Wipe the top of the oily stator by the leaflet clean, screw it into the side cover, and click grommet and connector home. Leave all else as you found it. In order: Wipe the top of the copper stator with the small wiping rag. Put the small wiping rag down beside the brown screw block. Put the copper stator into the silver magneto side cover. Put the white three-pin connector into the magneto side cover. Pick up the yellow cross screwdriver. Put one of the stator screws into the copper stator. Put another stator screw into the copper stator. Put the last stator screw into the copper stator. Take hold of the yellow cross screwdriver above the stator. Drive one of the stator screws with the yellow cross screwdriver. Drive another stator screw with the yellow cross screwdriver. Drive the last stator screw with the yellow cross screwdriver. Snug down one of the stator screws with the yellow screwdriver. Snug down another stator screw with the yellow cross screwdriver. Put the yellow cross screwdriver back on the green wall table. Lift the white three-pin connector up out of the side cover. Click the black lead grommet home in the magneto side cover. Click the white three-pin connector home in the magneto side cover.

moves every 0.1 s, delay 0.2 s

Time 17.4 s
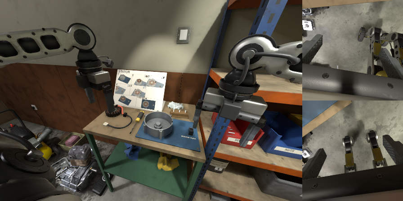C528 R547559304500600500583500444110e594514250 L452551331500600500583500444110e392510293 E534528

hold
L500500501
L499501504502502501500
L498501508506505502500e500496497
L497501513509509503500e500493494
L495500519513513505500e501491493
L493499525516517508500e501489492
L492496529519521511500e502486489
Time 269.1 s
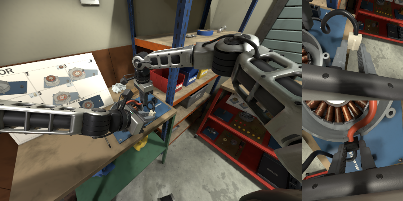C540 R489589352499600499445500583025e551521318 L499583322565553555565500424021e397530276 E486540

R489491499501494500500
R486499498
R490502499
R496501500
hold
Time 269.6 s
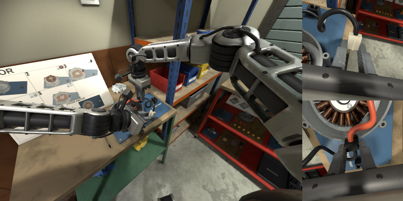C540 R484584351500600500436500576025e547517318 L499583322565553555565500424021e397530276 E486540

hold
R500502500501502497500
R500504500502503495500
R499507500502502496500
R500508500
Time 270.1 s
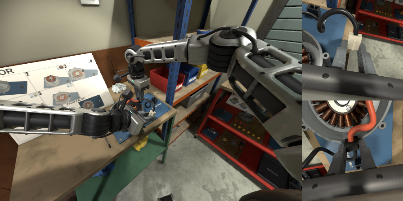C540 R484585352503600501437501578025e546517317 L499583322565553555565500424021e397530276 E486540

hold
hold
hold
R499505500
R500511500
R500514500
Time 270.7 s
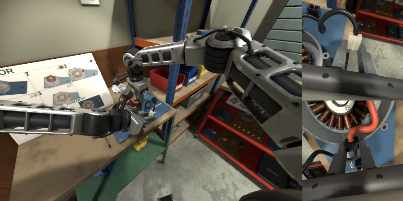C540 R484587352505600502438502578025e544518317 L499583322565553555565500424021e397530276 E486540

R500514500
R500515500
hold
hold
R500507500
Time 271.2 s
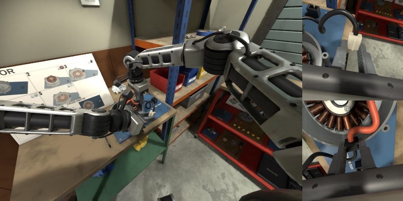C540 R484589352505600503438501578025e543519318 L499583322565553555565500424021e397530276 E486540

R500501500
R500499500
hold
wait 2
R499499500499500499517
hold
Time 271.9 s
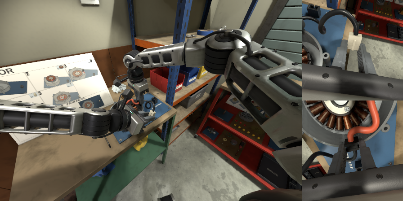C540 R484588352505600503438501578025e544518318 L499583322565553555565500424021e397530276 E486540

hold
hold
R501498500
R501486500
R502473498500498501488
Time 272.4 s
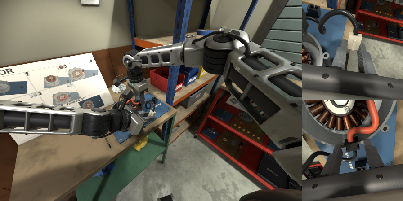C540 R484588352506600502438502578042e543519317 L499583322565553555565500424021e397530276 E486540

R510467493498489503500
R519468487495478506500
R528472482493468508500
R533477477493462510500
R535480476495459512500
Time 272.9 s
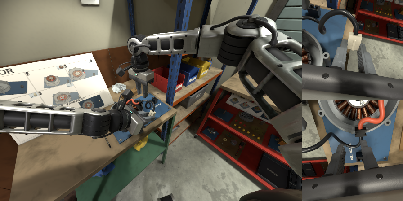C540 R489574348500600498422501562030e551513317 L499583322565553555565500424021e397530276 E486540

R533482476496459514500
R525487476497459515500
R517495475498459516500
R506504475500460517500e524515493
R497512477502462517500
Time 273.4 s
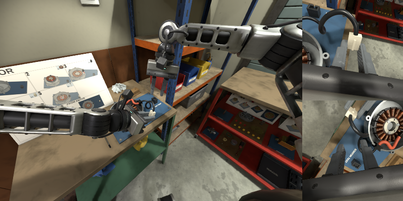C540 R505565335482597484402481494030e578515312 L499583322565553555565500424021e397530276 E486540

R489516480503468515500
R487516485502476513500
R492510492501487507500
hold
R499500500
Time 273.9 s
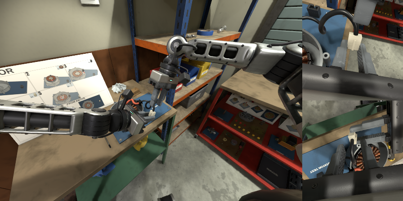C540 R502571325468591473429458443030e586524310 L499583322565553555565500424021e397530276 E486540

R499500500500500500500
R500500500499500501500
R500502500495499505500
R500504500491499508500
R498510499491499507500
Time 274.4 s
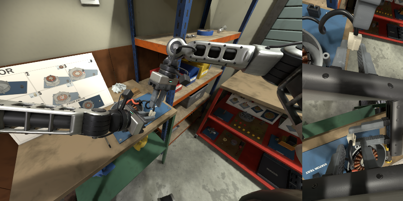C540 R502571324467590472431457442030e586525311 L499583322565553555565500424021e397530276 E486540

R496514496495499504500
R493516494
R493515493
R496509496
hold
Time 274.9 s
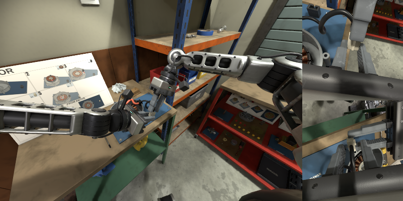C540 R500578323461584462436445446030e586531311 L499583322565553555565500424021e397530276 E486540

R500500500
R500500500500500500470
hold
hold
L500500500
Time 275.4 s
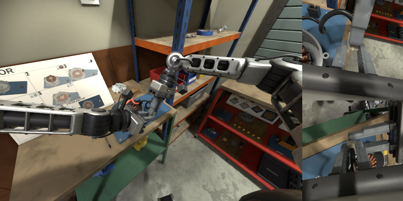C540 R499579322461584462436446446015e586532311 L499583322565553555565500424021e397530276 E486540

hold
hold
L500500500500500500515
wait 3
R500501503503495502500 L496494496e494500495
R501501508508486504500 L488484489e484497486
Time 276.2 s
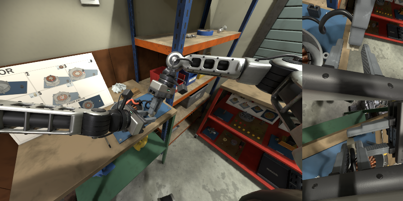C540 R499579322461584462436445446015e586532311 L499583322565553555565500424036e397530276 E486540

R501501513513478505500 L486476488e482494483
R501501516515474506500 L492470493e489486488
R502502518516471507500 L498475499e497482495
R502502517516470506500 L501488500
R502502517516470505500
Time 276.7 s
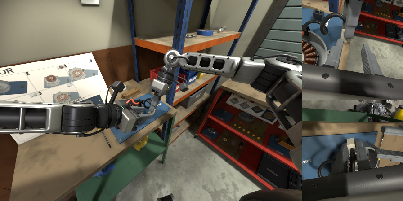C540 R500580328465588466464454419015e583532312 L494572318565553555565500424036e391527270 E486540

R501502517515470505500
R502502518514469505500
R502502518514468504500
R502502517513468503500
R502501517512468503500e490497503
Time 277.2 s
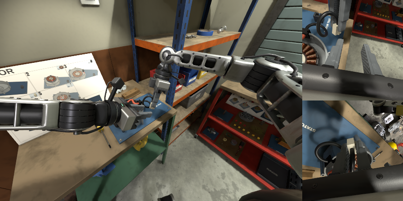C540 R501581337474593474519479404015e578533315 L494571318565553555565500424036e391524270 E486540

R502501517512468503500e489495504
R502501518512468502500
R502502517511467501500
R501502517510467501500
R501501517510467500500
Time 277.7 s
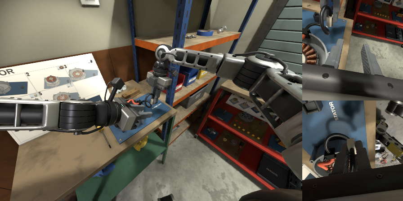C540 R502582346483597482570500429015e572532316 L494571318565553555565500424036e391525270 E486540

R502501517509467499500
R502501518508467499500
R502501518508466499500
R502501518508466498500
R502501517507466497500 L500499500
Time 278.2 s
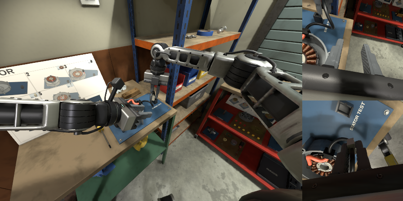C540 R503583356492599491598507483015e566531318 L494571318565553555565500424036e391525270 E486540

R502502516506466496500
R502503516505466496500
R501505515505468496500
R501508513504472496500
R501513510503480497500
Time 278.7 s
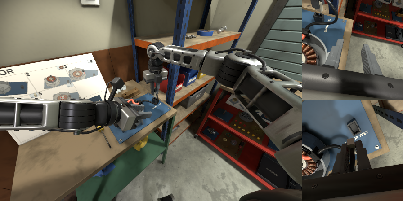C540 R504584365501600499590500544015e560531319 L494571318565553555565500424036e391524270 E486540

R501518506501491498500
R501516504
R500509501500500500500
hold
hold
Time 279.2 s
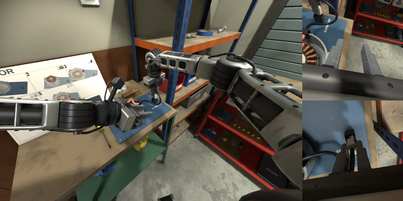C540 R504591368505600503577494564015e556533319 L494571318565553555565500424036e391524270 E486540

hold
R499501500
R499503500499500501500
R500506500
R500507500
R500508500
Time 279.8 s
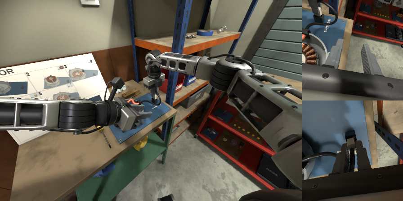C540 R504592368503600503577496564015e556534319 L494571318565553555565500424036e391524270 E486540

R500509500
R500510500
hold
hold
R500510500
R500512500
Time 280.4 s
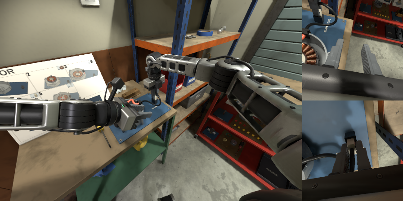C540 R504594369503600503577496564015e556535320 L494571318565553555565500424036e391525270 E486540

R500514500
R499514500
R499513500
hold
hold
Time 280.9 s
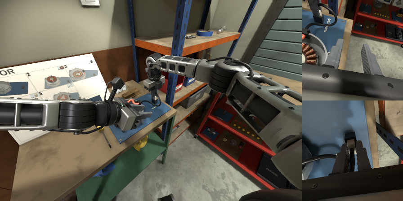C540 R504595369503600503577496564015e556536320 L494571318565553555565500424036e391525270 E486540

R500506500
R500500500
R499499500
R499498500
hold
hold
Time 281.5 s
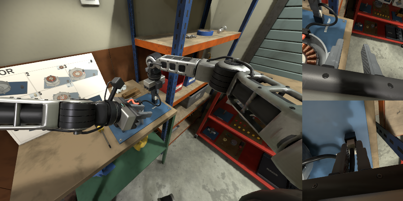C540 R504595368503600502577496564015e556535319 L494571318565553555565500424036e391524270 E486540

R499498500500499500517
hold
R500499500500500500500
R501501500
R501493500 L497494498
R500477500 L492482493
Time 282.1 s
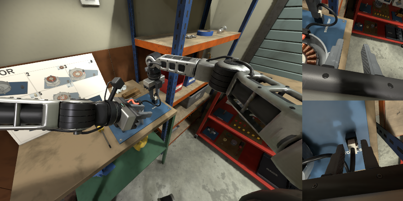C540 R504594368503600503577496564032e556535319 L494571318565553555565500424036e391524270 E486540

R501462495 L489474490
R504455488 L489474490
R508455479 L492481493
R511460469 L497491497
R511467467
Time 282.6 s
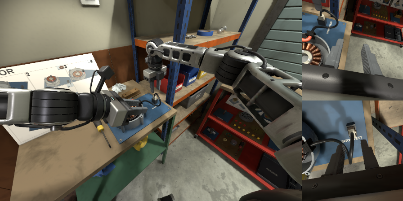C540 R505578365503600503577496564032e558529319 L490561314565553555565500424036e388516264 E486540

R510476473e520486494
R506485483
R503494492
hold
hold
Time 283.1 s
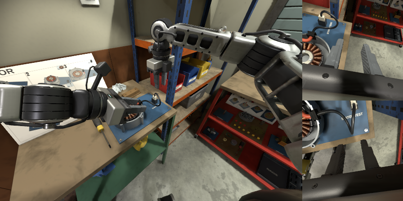C540 R509564352503600503577496564032e570521316 L490559314565553555565500424036e387514262 E486540

hold
hold
hold
hold
hold
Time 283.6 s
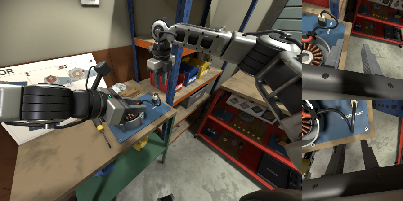C540 R510564352503600502577496564032e570521316 L490559314565553555565500424036e387514262 E486540

hold
hold
hold
hold
hold
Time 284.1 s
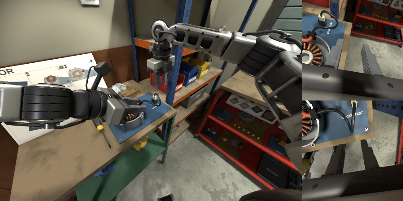C540 R510565352503600502577496564032e570521316 L490559314565553555565500424036e387514262 E486540

done
